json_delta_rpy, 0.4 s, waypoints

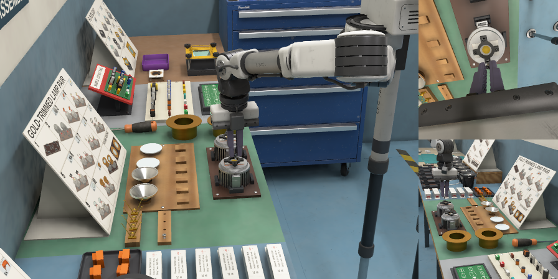R 571 9 110, -1 -1 -100, -100 -2 1, 8. Base. Camera 766 1242 741, -10 -90 -43, -99 12 -2

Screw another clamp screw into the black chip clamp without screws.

{"arm": {"position": {"x": 1.4, "y": -0.6, "z": -13.4}, "rotation": {"roll": 0.0, "pitch": 0.0, "yaw": 7.4}, "grip": 0.00}, "base": {"forward": -0.5, "left": 0.0, "turn_left": 0.0}}
